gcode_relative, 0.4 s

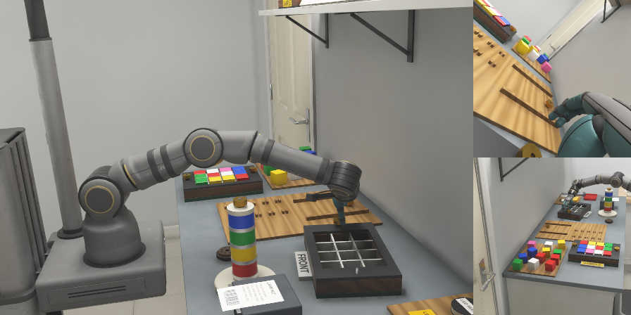R 635 0 989, 11 28 -95, 36 88 31, 65, tips 7 -1 103, 18 77 105, 3 77 105. Base. Camera 223 -1111 1493, 13 95 -28, 99 -16 -7

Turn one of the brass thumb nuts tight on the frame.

G91 G1 X-6.3 Y18.9 Z0.2 A0.0 B0.0 C0.0 S54.2
M100 (thumb) 5.2 1.7 0.9
